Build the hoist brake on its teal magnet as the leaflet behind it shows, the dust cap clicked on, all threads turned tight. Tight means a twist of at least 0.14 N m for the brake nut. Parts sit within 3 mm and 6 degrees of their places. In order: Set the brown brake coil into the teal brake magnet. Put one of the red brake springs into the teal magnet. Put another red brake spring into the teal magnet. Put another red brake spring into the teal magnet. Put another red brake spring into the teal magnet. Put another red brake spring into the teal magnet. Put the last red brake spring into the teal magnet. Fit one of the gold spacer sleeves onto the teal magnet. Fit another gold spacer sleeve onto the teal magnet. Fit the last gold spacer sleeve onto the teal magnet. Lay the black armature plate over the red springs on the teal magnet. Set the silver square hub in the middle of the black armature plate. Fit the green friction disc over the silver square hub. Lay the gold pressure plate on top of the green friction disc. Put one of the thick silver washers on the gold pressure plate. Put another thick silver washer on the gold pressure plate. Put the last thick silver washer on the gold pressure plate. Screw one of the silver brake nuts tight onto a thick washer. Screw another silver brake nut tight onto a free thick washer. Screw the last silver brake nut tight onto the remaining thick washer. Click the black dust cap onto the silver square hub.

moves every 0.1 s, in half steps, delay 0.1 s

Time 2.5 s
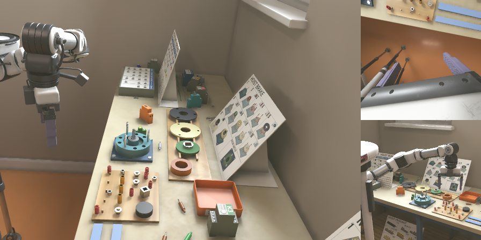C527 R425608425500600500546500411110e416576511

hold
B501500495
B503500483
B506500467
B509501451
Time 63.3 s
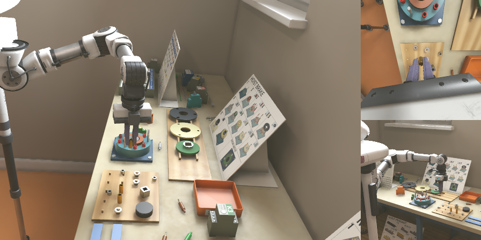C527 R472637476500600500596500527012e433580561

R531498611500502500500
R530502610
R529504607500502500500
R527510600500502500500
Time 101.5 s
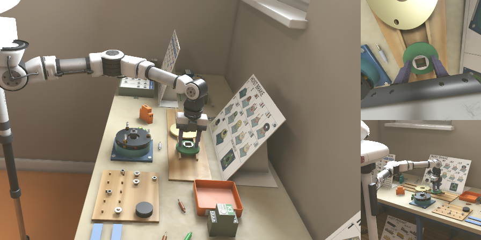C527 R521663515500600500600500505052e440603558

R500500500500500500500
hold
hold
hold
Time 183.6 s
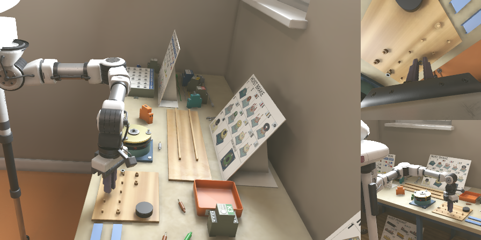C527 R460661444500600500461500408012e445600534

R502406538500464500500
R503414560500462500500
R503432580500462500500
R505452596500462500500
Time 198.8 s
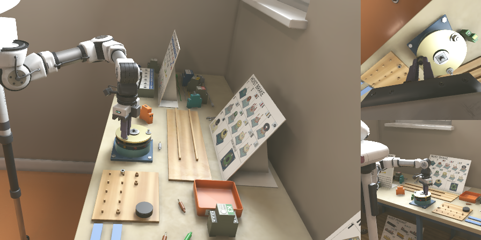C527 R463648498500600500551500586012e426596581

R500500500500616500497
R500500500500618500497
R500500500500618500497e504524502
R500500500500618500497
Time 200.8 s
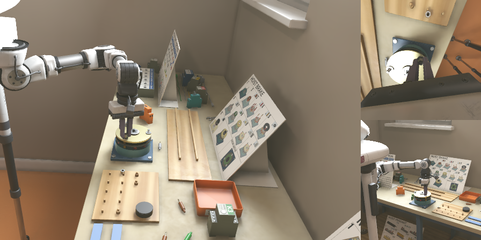C527 R463649498500600499412500453021e428604581

hold
hold
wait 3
R500500500500472500500
R500500500500442500500
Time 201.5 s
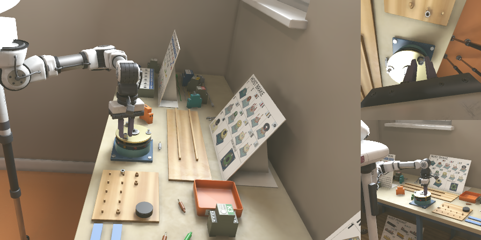C527 R463649498500600499413499451021e428604581

R500500500500412500500
R500500500500394500500
R500500500500384500500
R500500500500384500500
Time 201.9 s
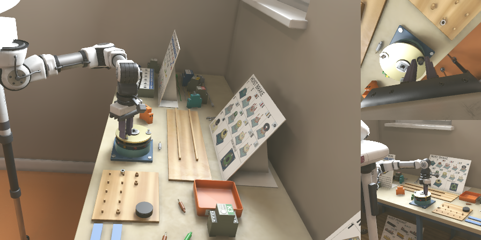C527 R463649498500600499451499413021e427602581

R500500500500384500500
R500500500500382500500
R502500501500382500500
R502500501500382500500
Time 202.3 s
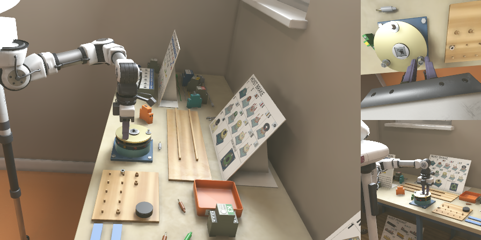C527 R463649498500600500541500409021e426596581

R500500500500382500500
R500500500500382500500
R500500500500382500500
R500500500500382500500
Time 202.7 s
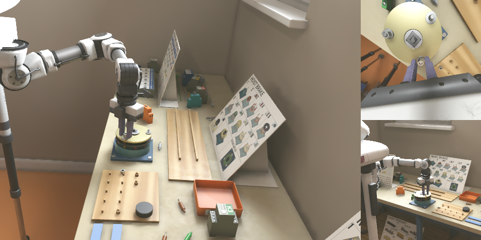C527 R463649498500600500591500459021e426592581

R500500500500384500500
R500498500500384500500
R500500500500382500500
R499500502500382500500
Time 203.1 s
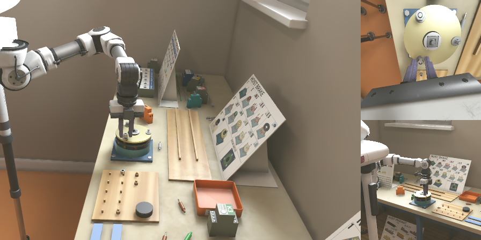C527 R463649498500600500592500539021e424586580

R500500500500382500500e497494501
R500500500500384500500e499502502
R501500498501384498500e500498500
R500500500501382498500e499502502
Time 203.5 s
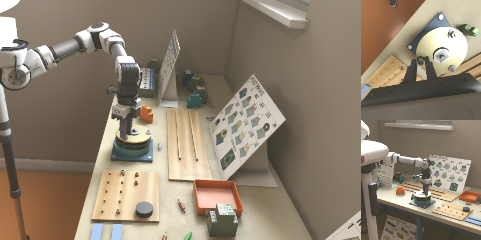C527 R463649498499600500533501595021e423583580

R498500499500382500500
R500500500500382500500e501506503
R500498500500382500500e502506501
R500500500500384500500
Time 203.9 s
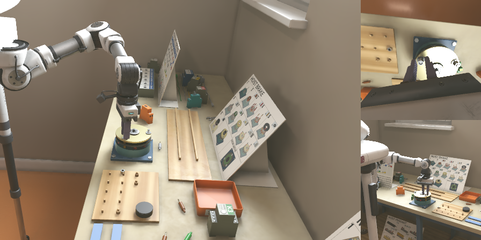C527 R463649498500600500443500582021e424583580

R500502500500384500500e495484496
R500500500500386500488e502506501
R500500500500400500500
R500500500500426500500
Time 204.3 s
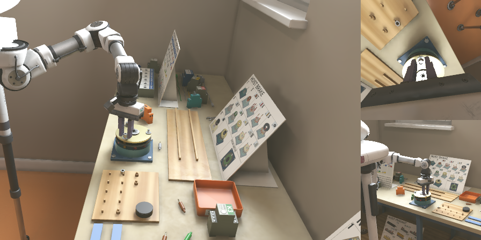C527 R463649498500600499401500515021e423582580

R500500500500482500500
R498500499500540500500
R500500500500584500500e508530506
R500500500500606500500
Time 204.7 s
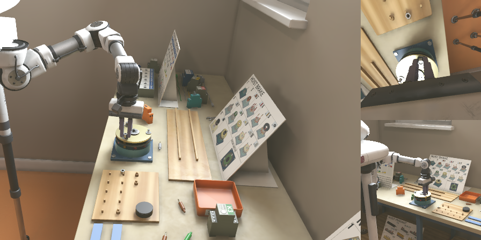C527 R463649498500600500401500514014e423583580

R500500500500616500495
R500500500500618500500
R500500500500618500500
R500500500500618500500
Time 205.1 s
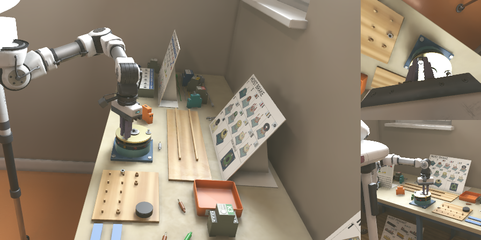C527 R463649498500600500442500582014e425590581

R500500500500618500500e508534501
R500500500500616500500
R500500500500616500500
R500500500500618500500
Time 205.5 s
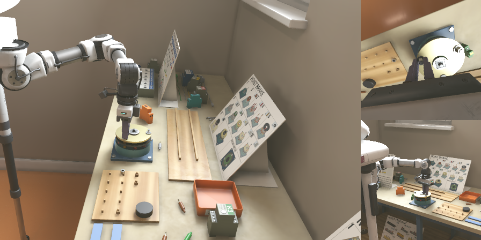C527 R463649498500600500521500598014e426596581

R500500500500618500500
R500500500500618500500
R500500500500618500500
R500500500500618500500
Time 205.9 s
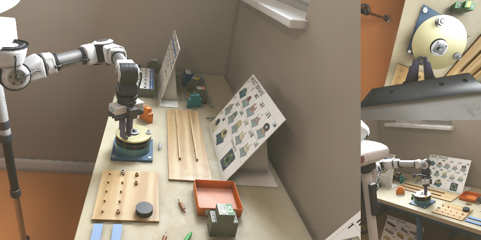C527 R463649498500600500587500550014e427600581

R500500500500618500500e505526498
R500500500500618500500
R500500500500616500500
R500500500500616500500
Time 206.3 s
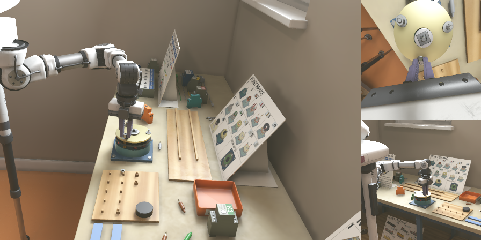C527 R463649498500600500598500479014e428603581

R500500500500618500500e497486501
R502500501500618500500
R502500501500618500500
R502500501500618500500
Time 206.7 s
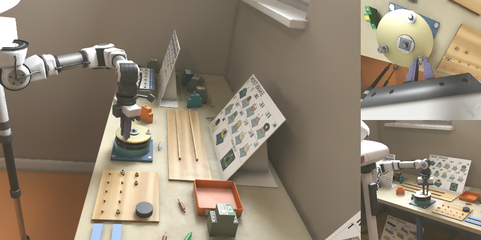C527 R463649498500600500541500409014e428603581

R500500500500618500500
R500500500500618500500
R500500500500618500500
R500500500500614500500
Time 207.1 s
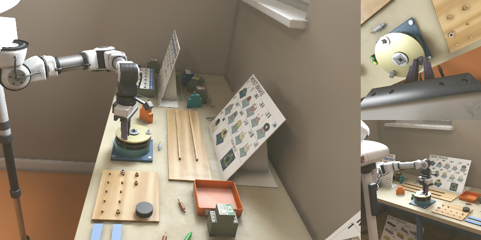C527 R463649498500600500460500408014e428606581

R500500500500598500500
R500500500500578500510
R500500500500544500507
R500500500500516500500
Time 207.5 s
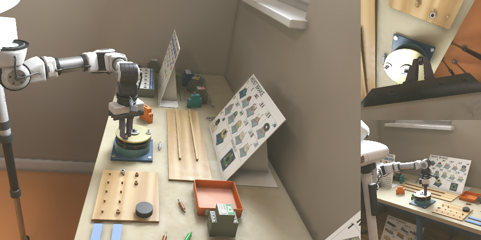C527 R463649498500600500413500451014e428608581

hold
hold
hold
hold
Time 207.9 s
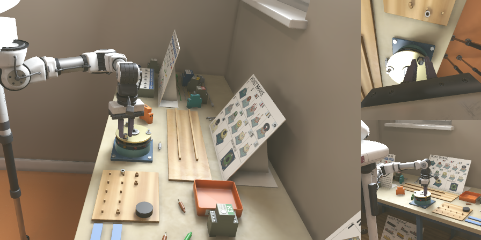C527 R463649498500600500412500453021e428608581

hold
R500500500500472500500
R500500500500442500500
R500500500500412500500e491452507
R500500500500394500500
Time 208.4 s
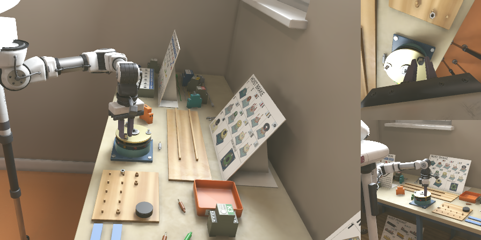C527 R463649498500600500427500431021e428604581

R502498501500384500500
R501500498500384500500
R500500500500384500500
R500500500500382500500
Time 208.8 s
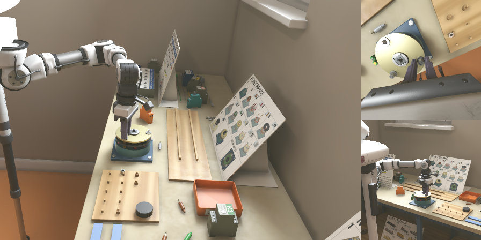C527 R463649498500600500489500401021e427599581

R500500500500382500500
R500500500500382500500
R500500500500382500500
R499500502500382500500
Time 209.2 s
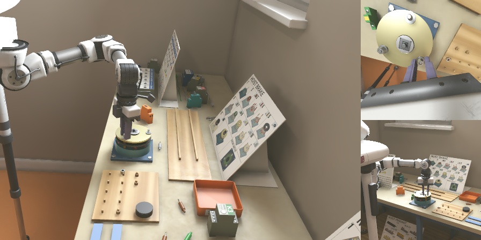C527 R463649498500600500574500433021e426592581

R500500500500384500500e498492499
R500500500500384500500
R500500500500382500500
R500500500501382498500
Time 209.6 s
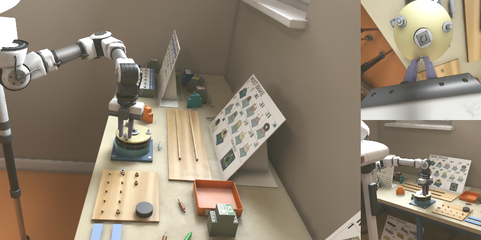C527 R463649498500600500600500509021e425589581

R500498500501382498500
R500500500500384500500
R500500500500384500500
R500500500500382500500e496486498
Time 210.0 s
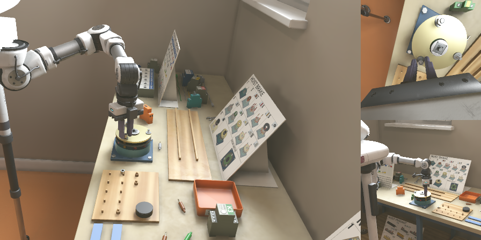C527 R463649498500600500568500573021e424584580

R500500500500382500500e499500502
R500500500500382500500e502516505
R500500500501384498500
R500500500500384500500e498494499
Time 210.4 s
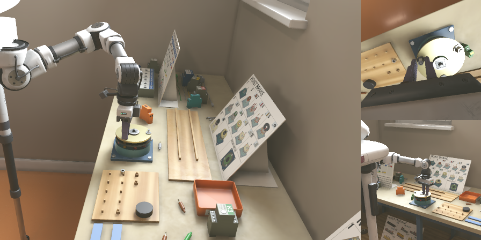C527 R463649498499600500482500598021e423583580

R500500500500382500500e501504503
R500500500500382500500
R500500500500382500500e495482496
R500500500500386500489
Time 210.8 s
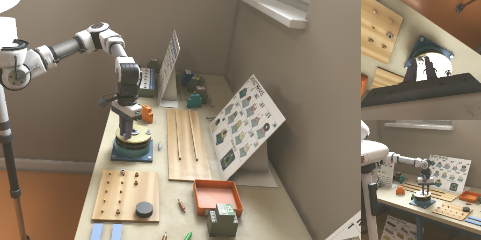C527 R463649498500600500415500553021e423581579

R500500500500402500500e497490497
R500500500500428500500e504512502
R500500500500482500500
R500500500500538500500
